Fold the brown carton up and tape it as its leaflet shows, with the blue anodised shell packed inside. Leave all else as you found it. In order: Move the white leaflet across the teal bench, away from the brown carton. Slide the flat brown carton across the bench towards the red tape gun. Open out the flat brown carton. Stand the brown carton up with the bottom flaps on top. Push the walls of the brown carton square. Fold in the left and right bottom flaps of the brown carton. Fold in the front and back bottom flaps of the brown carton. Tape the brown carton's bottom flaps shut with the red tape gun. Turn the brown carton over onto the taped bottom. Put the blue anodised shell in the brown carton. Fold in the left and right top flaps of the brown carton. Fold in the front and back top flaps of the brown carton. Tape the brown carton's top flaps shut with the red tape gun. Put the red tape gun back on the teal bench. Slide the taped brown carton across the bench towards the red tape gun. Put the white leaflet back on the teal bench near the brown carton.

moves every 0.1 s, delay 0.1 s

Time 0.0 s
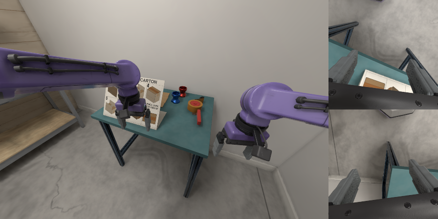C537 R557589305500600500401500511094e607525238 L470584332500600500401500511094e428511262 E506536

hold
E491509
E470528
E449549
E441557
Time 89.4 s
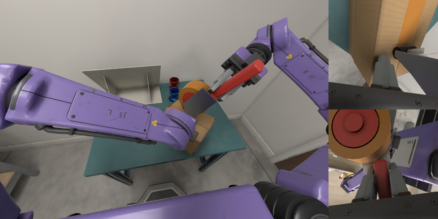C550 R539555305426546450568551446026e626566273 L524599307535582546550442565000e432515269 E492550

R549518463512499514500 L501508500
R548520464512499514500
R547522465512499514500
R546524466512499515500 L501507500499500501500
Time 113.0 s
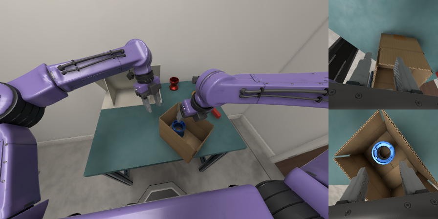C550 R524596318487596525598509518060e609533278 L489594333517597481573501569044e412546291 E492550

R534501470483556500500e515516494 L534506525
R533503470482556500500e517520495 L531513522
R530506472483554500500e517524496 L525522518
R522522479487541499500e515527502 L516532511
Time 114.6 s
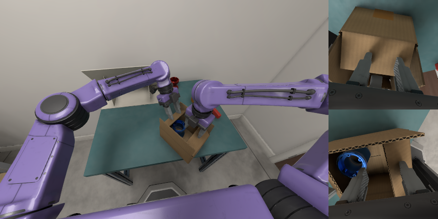C550 R531611313501600499568499427061e609541286 L514612332535586463572500569044e429563300 E492550

R495517507 L506513493491500491500
R497517505 L505512494492500493500
R498515504 L504512495494500495500
R497510505 L503509497496501498500
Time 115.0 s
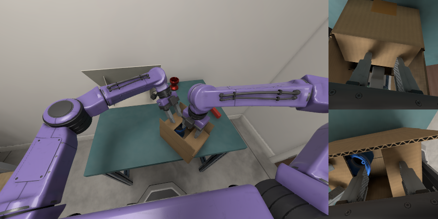C550 R530616314501600499568499427060e607542289 L515615331543579456572500569044e428568300 E492550

R495505507501500501517
R493502509
R492502508500499500520
R494504507
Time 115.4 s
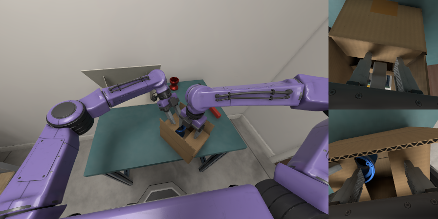C550 R527618317500600500568500427094e604541292 L516616330543577454573500569044e429570301 E492550

R497506504 L500502500
R500506502501500501500
R500504501
hold
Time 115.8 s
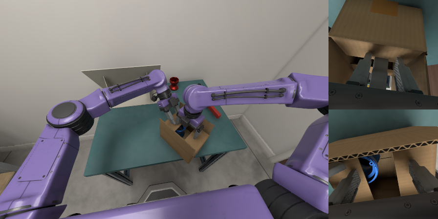C550 R527619318500600500569500427094e603542293 L516617330543577454573500569044e429570301 E492550

hold
L492482507507499503500
L483463512515498505500e483470494
L473450506522497507500e467457487
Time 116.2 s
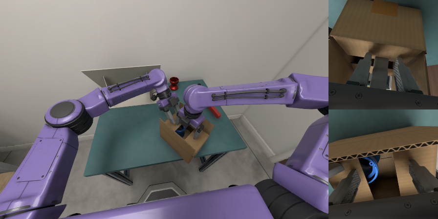C550 R526619318500600500569500427094e603542293 L514612332542581460572497569044e426565300 E492550

L468453491524496508460e457457481
L470463472525496509460
L477473458525496510460
L488486448524497510485
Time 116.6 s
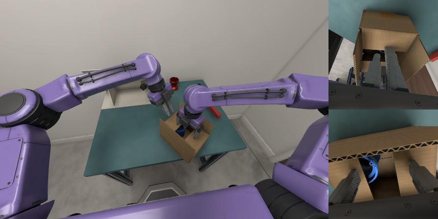C550 R527619318500600500569500427094e603542293 L505599327536592484570485570000e415554295 E492550

L497496443523497509500e484464475
L505504442521497509500
L510510443520498508500
L519522450513499506500
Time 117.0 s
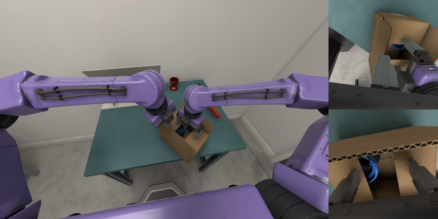C550 R527619318500600500569500427094e603542293 L504597308525596513569473567000e407541285 E492550

L526531461507500503500e534485504
L527526482502500500500e531498511
L523512501501500497500
L519502513504500494500
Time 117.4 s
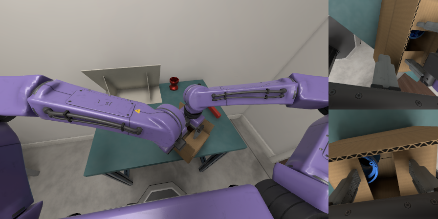C550 R526619318500600500569500427094e603542293 L513606296522595523569469565000e419533285 E492550

L517500517508500490500
L517503518512500488500
L518506519513500486500
L518511519513500486500e500511508
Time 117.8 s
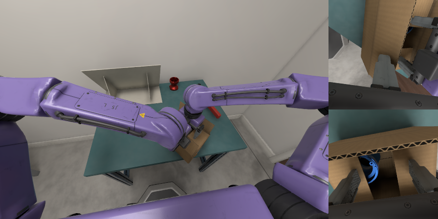C550 R527619318500600501569500427094e603542293 L518606301532590531565456561000e420534286 E492550

L516514517512500486500e499515510
L511511512509500490500
hold
hold
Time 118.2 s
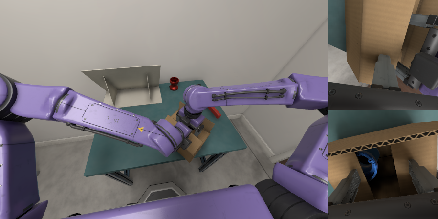C550 R527619318500600501569500427093e603542293 L523610305544580542558439555000e420538289 E492550

hold
hold
R500482499e502496495 L502503504500499500500
R500462499e503489489 L503505506500498500500
R500445500e503483483 L504507507
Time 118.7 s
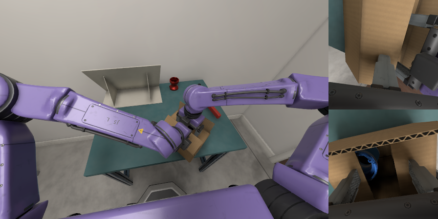C550 R527616318500600500569500427094e604540291 L523610306544579543557438554000e420538289 E492550

R501442503499500501460e502483484 L504510505
R504451516494500505460e504494490 L504512505
R507465531489500510460e505506500 L504514505
R510481545485499515486e504517509 L504516505
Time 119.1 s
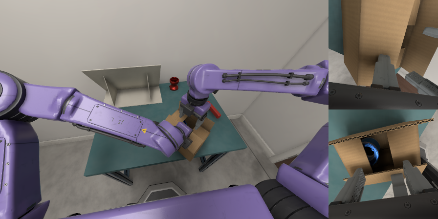C550 R527598321497600498569500427053e606537288 L525612308544578544556438554000e423540291 E492550

R511492552483499518500e500521516 L503516504
R511500553482499519500e495522521 L501513502
R510508550483499518500e491523524 L500510501
R508525537488499513500 L500507501
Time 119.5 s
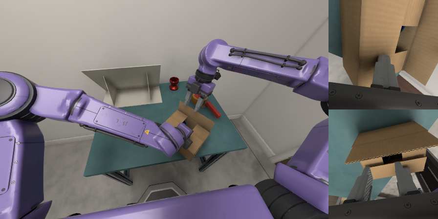C550 R531594338477594477570500428044e604544294 L525615308544579543556438555000e423541292 E492550

R504540521
R496534503498500503500
R489517490499501502500
R484503484497501503500
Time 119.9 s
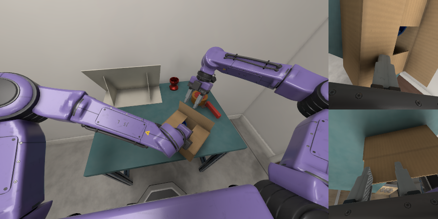C550 R532605345469590469570500429044e603550298 L525616308544579543556438555000e423542292 E492550

R482500482495500505500
R480503481493500506500
R479508479492500508500
R479512480492500508500
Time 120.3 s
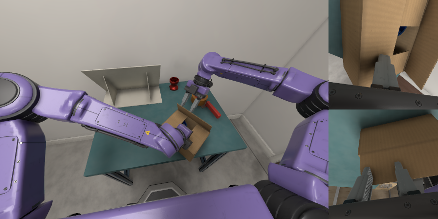C550 R526606339464587465570500429044e603550298 L525616308544579543556438555000e423542292 E492550

R482516482492500509500 L500504501499500502500
R486516486492500509500 L500504502493499508500
R490516489492501508500 L500503502486499515500
R493515492494501506500 L504500505482499518500
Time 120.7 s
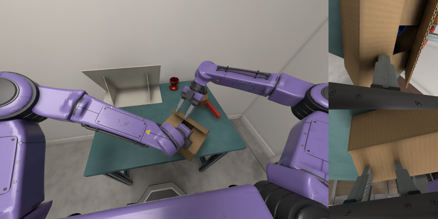C550 R520610334456579457570500429044e604554299 L525616308542581542558441556000e424541292 E492550

R494516493 L509497509483500517514
R496513495 L513496513488501512510
R498510497 L514497513492501508527
L511498511495500505500
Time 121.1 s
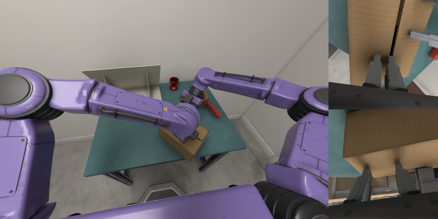C550 R518614332452575454570500428044e604557300 L527615310524594525567465566011e434539292 E492550

L506501506495500505533
R499504499 L503504504492499508500e517509504
L501510501488500512504
L501513501485500515500
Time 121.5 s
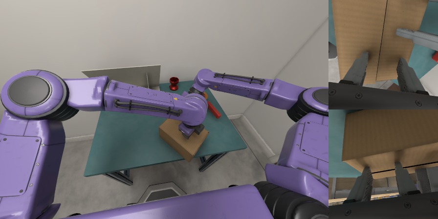C550 R518615332452575454570501428044e604558300 L530615314515597517569477569060e442543294 E492550

L501514501485500515500
L500511500489500510500
hold
L500506500499500501500
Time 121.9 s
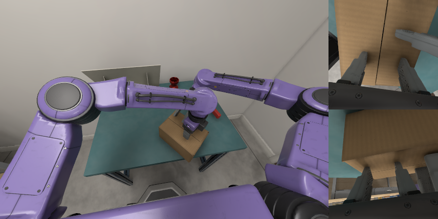C550 R518615332452575454570501428044e604557300 L530618314500600501571499570060e450546294 E492550

hold
hold
R511492508505494499516
R524482518511488497500
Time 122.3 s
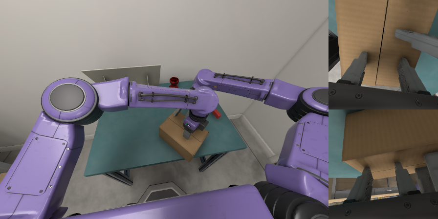C550 R518615332452575454570501428044e604558300 L530618314500600501571500570060e451546294 E492550

R539482531519481495500
R548490538525476494500e503495496
R553501542529473493500e507501495
R555506544530471492500e511505492
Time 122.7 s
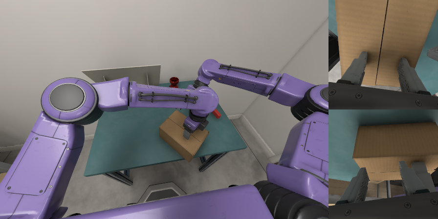C550 R529610340463585461582509443060e604555299 L530617314500600500571500570060e451546294 E492550

R555509545531471492500
R555509546531471493500
R554510546531471493500
R553510546531471493500
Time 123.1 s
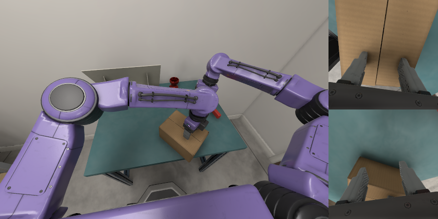C550 R548613355481597485597516479060e609557296 L530617314500600500571500570060e451546294 E492550

R552511546531472493500
R550513545531473494500
R543521538527476495500
R534528530521481495500
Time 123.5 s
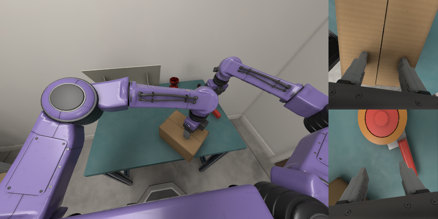C550 R565616370488598515598509518060e615563290 L530618314500600500571500570060e451546294 E492550

R521525518513489497500
R510514509507495498500
hold
hold
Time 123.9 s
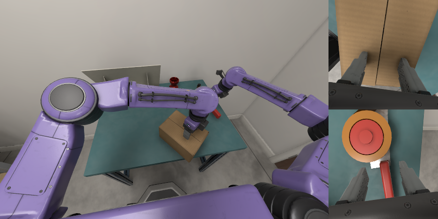C550 R574624378488594531594500535060e619567286 L530618314499600500571500570060e451546294 E492550

hold
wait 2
R501502502
hold
hold
